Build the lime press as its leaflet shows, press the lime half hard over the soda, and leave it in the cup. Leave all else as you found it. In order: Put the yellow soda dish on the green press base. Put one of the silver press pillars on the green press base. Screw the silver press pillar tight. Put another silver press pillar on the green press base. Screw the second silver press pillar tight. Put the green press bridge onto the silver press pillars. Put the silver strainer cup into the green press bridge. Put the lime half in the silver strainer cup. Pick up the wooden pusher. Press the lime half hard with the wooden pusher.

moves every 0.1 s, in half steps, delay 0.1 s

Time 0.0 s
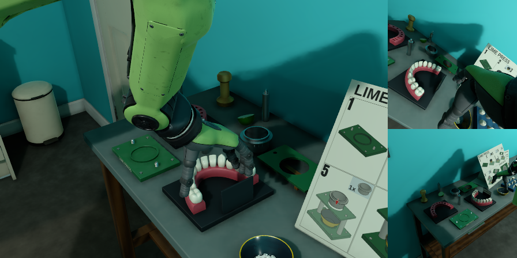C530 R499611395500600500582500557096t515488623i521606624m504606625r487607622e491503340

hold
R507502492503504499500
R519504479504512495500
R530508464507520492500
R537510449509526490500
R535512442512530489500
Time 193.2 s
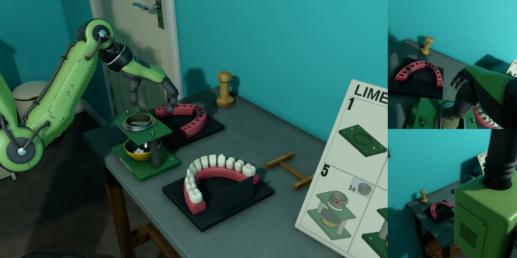C530 R466615476500600500598500520060t515509624i521584625m504584625r487585622e401607423

R567498589501476498500
R567498589501478498500
R567498589503480499500
R567498589503482499500
R567500587501482498500
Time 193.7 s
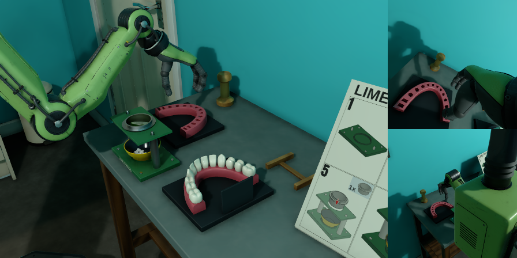C530 R484614499500600500592500538059t515509624i521584625m504584625r487585622e412604447

R567500587500484500500
R566500586500486500500
R566500586501486498500
R564500583501488498500
R560500578503490499500
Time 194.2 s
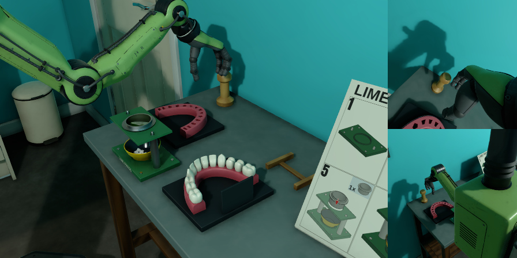C530 R501614522499600499586501551059t515509624i521584625m504584625r487585622e425592466

R550500564501492498500
R536500544
R523500527501498498500
R512500515
hold
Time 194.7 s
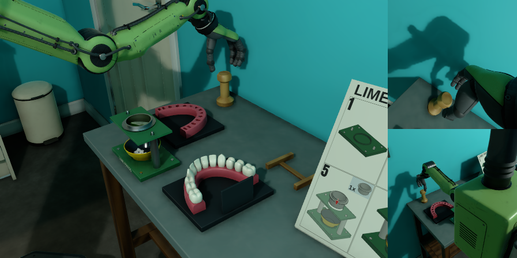C530 R511614535500600500583501556059t515509624i521584625m504584625r487585622e434578476

R502500501
R500502500500500500500
hold
R500500500
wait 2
R500516500t500501500i500499500r500499500
R501536498
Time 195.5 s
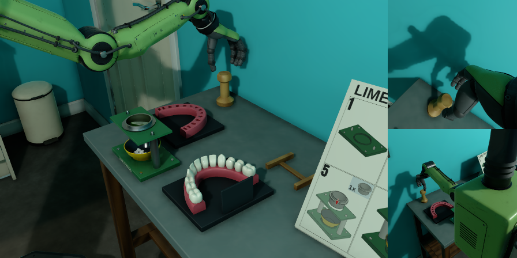C530 R511614535500600500583500556059t515509624i521584625m504584625r487585622e434577477

R499556497
R500564500
R500568500
R500564500
R498554499501500498500
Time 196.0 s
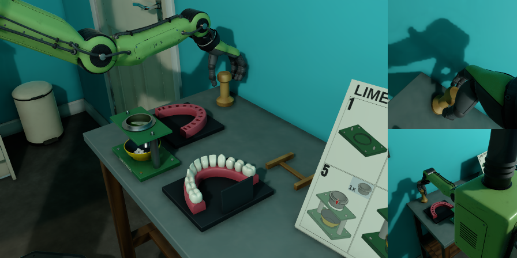C530 R511628535500600500583500556058t515510624i521583625m504584625r487584622e434578476

R500542500
R500526500
R500512500
hold
hold
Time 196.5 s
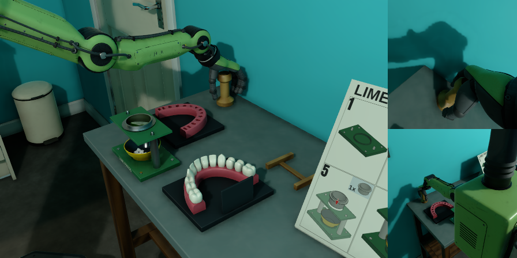C530 R511637535500600500583500556058t515510624i521583625m504584625r487584622e434577477

hold
Rt500504500i500496500m500496500r500496500
Rt500505500i500495500m500495500r500495500
Ri500495500m500495500r500495500
Rt500504500i500495500m500495500r500495500
Rt500504500i500495500m500495500r500495500
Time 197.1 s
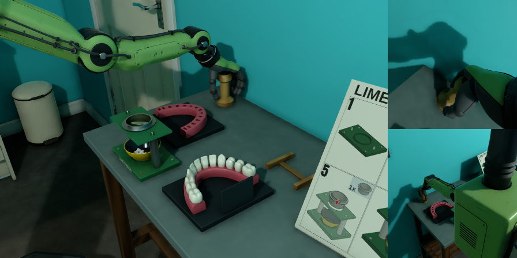C530 R511638535500600500583500556050t515514624i521579625m504579625r487579622e434577477

Rt500504500i500495500m500495500r500495500
Rt500504500i500495500m500495500r500495500
Rt500504500i500495500m500495500r500494500
Rt500504500i500495500m500495500r500494500
Rt500504500i500495500m500495500r500494500
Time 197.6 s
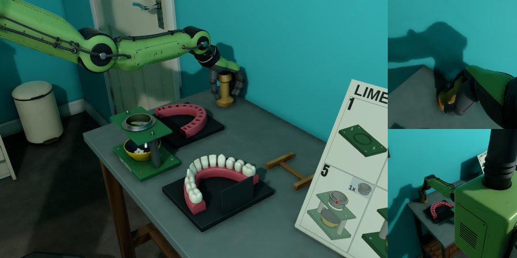C530 R511637535500600500583500556036t515520624i521571625m504571625r487572622e434577477

Rt500504500i500495500m500495500r500494500
Rt500505500i500495500m500495500r500494500
Rt500505500i500495500m500495500r500494500
Rt500505500i500495500m500495500r500494500
Rt500500499i500500499m500495500r500494500
